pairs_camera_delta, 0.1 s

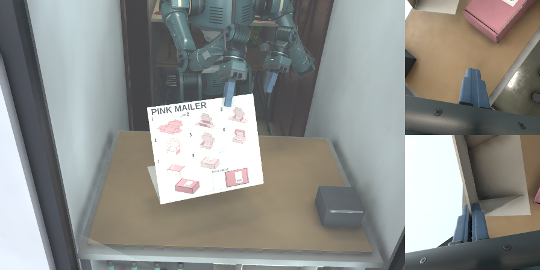R 74 -97 1245, -15 99 0, -30 -4 95, 3. L 246 -170 1529, -30 95 4, -37 -15 91, 0. Base. Camera 1769, 4 -82 -57

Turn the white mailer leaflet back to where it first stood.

R: position x=+19 y=+8 z=-1 rotation rx=-0.9 ry=+7.3 rz=+4.8 grip=-2 | L: position x=+0 y=+0 z=+0 | base forward=+0 left=+0 turn_left=+0.0
